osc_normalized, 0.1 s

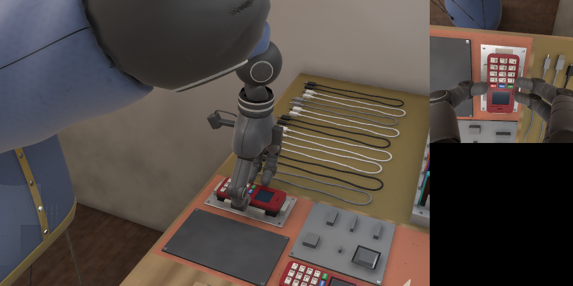R 506 248 21, 0 3 -100, 6 100 3, 48, tips 0 -36 159, 15 35 162, -15 35 161. Camera 709 -463 573, -31 80 -52, 93 37 1

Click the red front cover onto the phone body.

[0.001, 0.002, -0.007, 0.000, 0.000, 0.000, 0.56, 0.000, 0.000, 0.000, 0.000, 0.000, 0.000, 0.000, 0.000, 0.000]
